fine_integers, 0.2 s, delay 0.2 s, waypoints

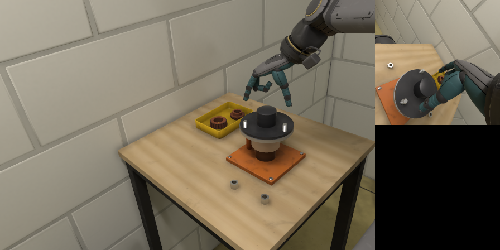R 448 38 172, 1 0 -100, 93 36 1, 61, tips 13 -10 103, 13 89 104, 5 37 63. Base. Camera 67 562 504, 69 -52 -51, -65 -75 -12
44820,3818,17202,17781,25778,70,6080,1281,-1047,10303,1338,8885,10366,531,3701,6319,0,0,0

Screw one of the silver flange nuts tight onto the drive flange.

44442,4145,18202,16752,26451,68,5561,1279,-260,10446,1287,8567,10477,538,3688,6298,-4,5,1
